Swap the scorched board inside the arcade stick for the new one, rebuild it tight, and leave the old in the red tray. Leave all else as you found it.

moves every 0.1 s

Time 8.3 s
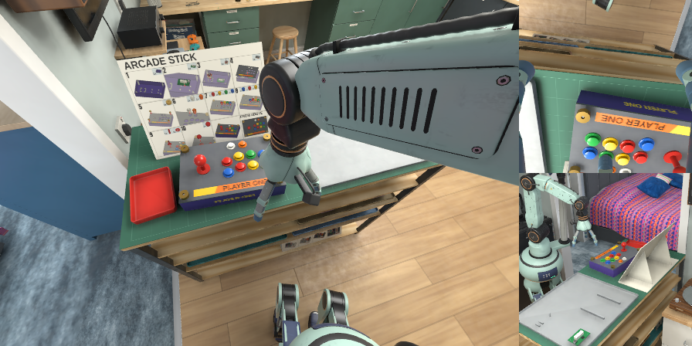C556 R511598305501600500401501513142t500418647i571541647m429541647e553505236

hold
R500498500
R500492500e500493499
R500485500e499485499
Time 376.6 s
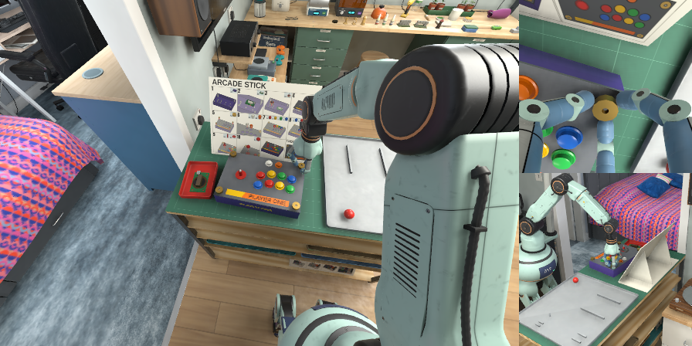C556 R537649359500600500595500469028t500478646i519511646m482510646e546531292

R500500500500440500500t500498500i502501500m497502500
R500500500500439500500t500498500i501501500
R500500500500440500500i501501500m498501500
R500500500500440500500
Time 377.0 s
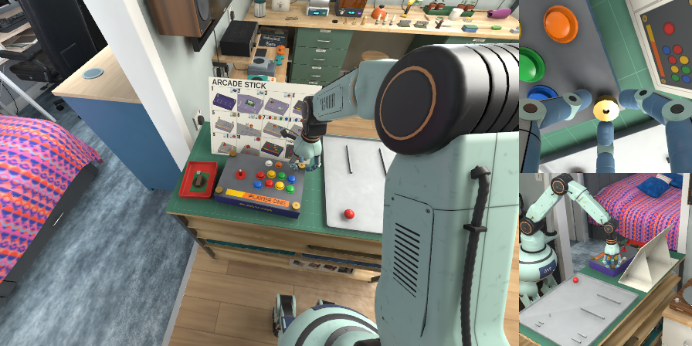C556 R537649359500600500583500555032t500476646i521512646m479512646e546531292

R500500500500441500500t500499500m499501500
R500500500500440500500
R500500500500440500500
R500500500500440500500
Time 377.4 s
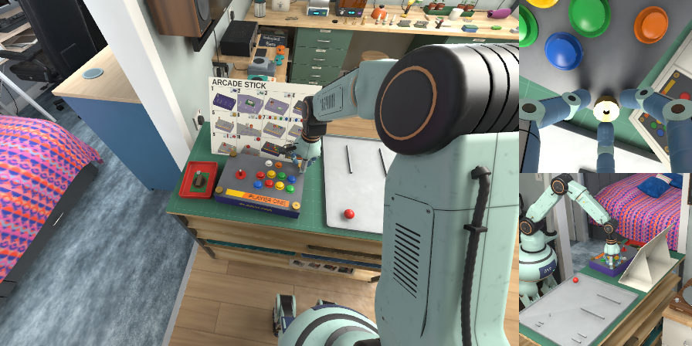C556 R537649359500600500509500600034t500475646i521512646m479513646e546531292

R500500500500441500500
R500500500500440500500
R500500500500441500500
R500500500500440500500
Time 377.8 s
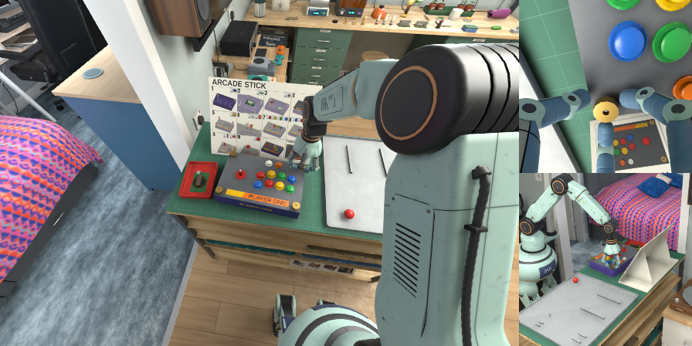C556 R537649359500600500428500569034t500475646i521512646m478513646e546531292

R500500500500440500500
R500500500500441500500
R500500500500440499500
R500500500500440499500
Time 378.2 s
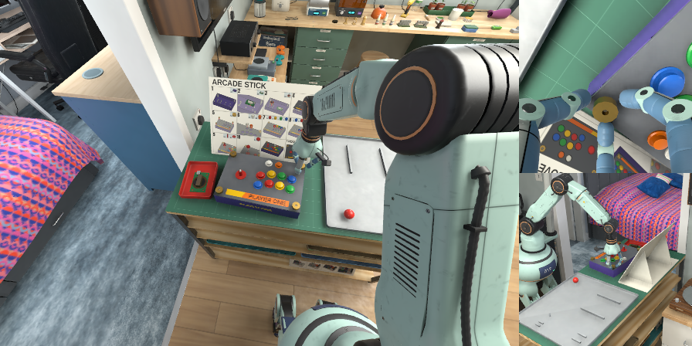C556 R537649359501600500401501487034t500475646i521512646m478513646e546532292

R500500500500440500500
R500500500500440500500
R500500500500440500500t500504500i497498500m503498500
R500500500500440500500
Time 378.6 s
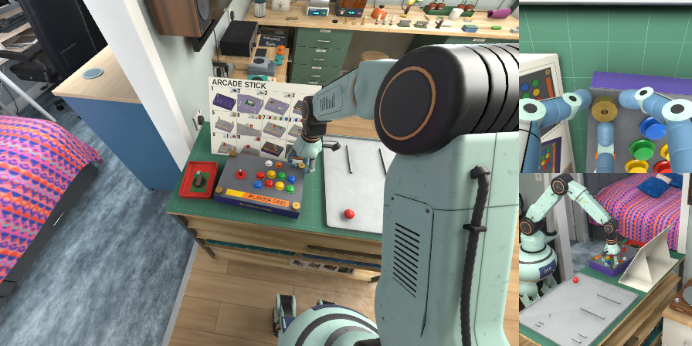C556 R537649359501600500448500414031t500477646i520512646m480512646e546532292

R500500500500444500500t500504500i497498500m503498500
R500500500500465500500t500504500i496498500m504498500
R500500500500488500500t500504500m503498500
Ri497498500m504498500
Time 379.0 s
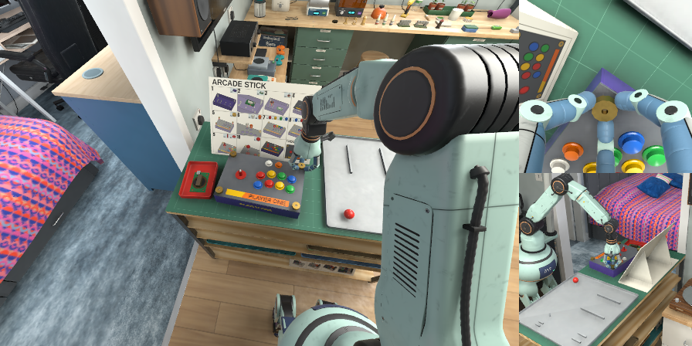C556 R537649359501600500488500401023t500481647i517510646m483510646e546532292

Rt500503498i497498498m503498498
R500500500500504500500t500508496i491495495m509494495
R500500500500525500500t500512494i485492491m515491491
R500500500500547500500i486492492
